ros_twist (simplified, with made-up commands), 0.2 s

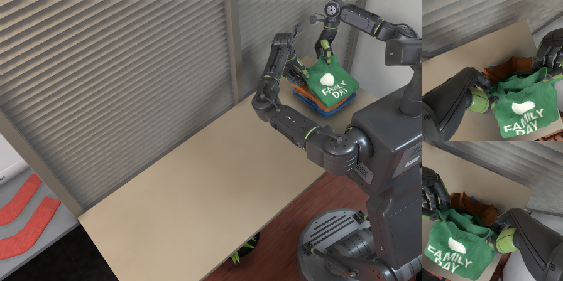R 541 -167 122, -74 20 -64, 67 14 -73, 3, tips 16 39 124, 22 56 125, 5 56 125, -12 51 122, -27 52 109. L 518 -41 125, -61 -46 -65, -67 -13 73, 1, tips 15 -40 123, 19 -58 125, 4 -55 125, -13 -51 122, -28 -52 110. Base. Camera -394 756 1290, 57 -21 -79, -48 -87 -12

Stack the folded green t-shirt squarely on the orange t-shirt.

right_twist: {linear: {x: 0.017, y: 0.004, z: -0.046}, angular: {x: -0.02, y: 0.06, z: 0.00}}
right_gripper: {position: 0.000}
right_thumb: {thumb_x: 0.000, thumb_y: 0.000, thumb_z: 0.000}
right_index: {index_x: 0.000, index_y: 0.000, index_z: 0.000}
right_middle: {middle_x: 0.000, middle_y: 0.000, middle_z: 0.000}
right_ring: {ring_x: 0.000, ring_y: 0.000, ring_z: 0.000}
right_little: {little_x: 0.000, little_y: 0.000, little_z: 0.000}
left_twist: {linear: {x: 0.013, y: 0.003, z: -0.043}, angular: {x: -0.04, y: 0.02, z: 0.00}}
left_gripper: {position: 0.000}
left_thumb: {thumb_x: 0.000, thumb_y: 0.000, thumb_z: 0.000}
left_index: {index_x: 0.000, index_y: 0.000, index_z: 0.000}
left_middle: {middle_x: 0.000, middle_y: 0.000, middle_z: 0.000}
left_ring: {ring_x: 0.000, ring_y: 0.000, ring_z: 0.000}
left_little: {little_x: 0.000, little_y: 0.000, little_z: 0.000}
cmd_vel: {linear: {x: 0.000, y: 0.000}, angular: {z: 0.00}}
